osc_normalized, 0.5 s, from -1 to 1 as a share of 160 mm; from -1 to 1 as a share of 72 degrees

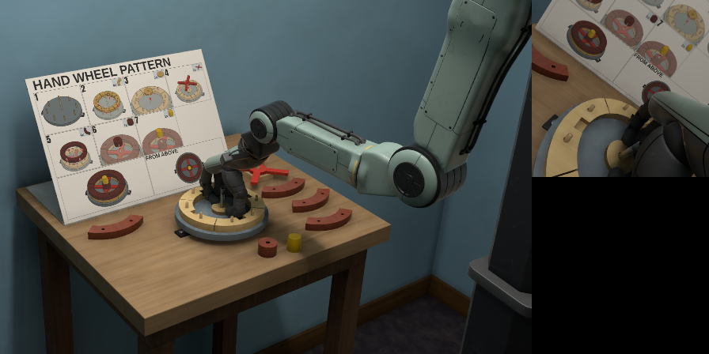R 589 143 25, -5 1 -100, 99 13 -5, 20, tips 22 29 129, 23 82 130, 8 54 76, -14 52 67. Base. Camera -701 858 854, 75 -48 -45, -51 -86 6

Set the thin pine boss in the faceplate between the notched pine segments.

[-0.004, 0.001, 0.003, 0.000, 0.000, 0.000, 0.51, -0.003, -0.050, 0.006, -0.006, 0.051, 0.004, 0.000, 0.000, 0.000, 0.000, 0.000, 0.000, 0.000, 0.000, 0.000]
